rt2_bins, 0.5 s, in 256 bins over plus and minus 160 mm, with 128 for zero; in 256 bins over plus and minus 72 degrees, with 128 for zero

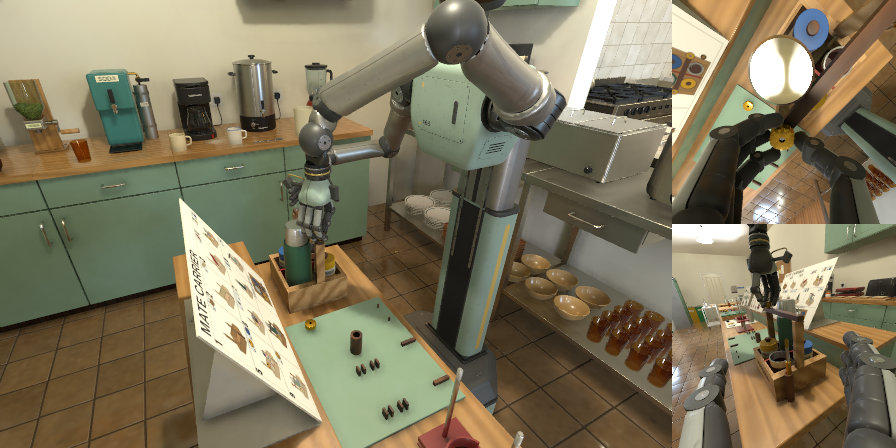R 448 -198 188, 50 87 -3, 87 -50 -1, 126, tips 0 -75 145, 23 74 147, 0 74 147, -23 74 147. L 550 87 232, -1 1 -100, -85 -53 0, 24, tips 0 19 145, 23 -10 144, 0 -22 148, -23 -10 144. Base. Camera 851 810 682, -38 -79 -48, -90 43 0

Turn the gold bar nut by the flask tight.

0 128 128 128 128 128 128 0 128 128 128 128 128 128 128 128 128 128 128 128 129 129 128 128 128 147 191 128 134 129 128 123 128 128 121 129 128 124 128 128 128 128
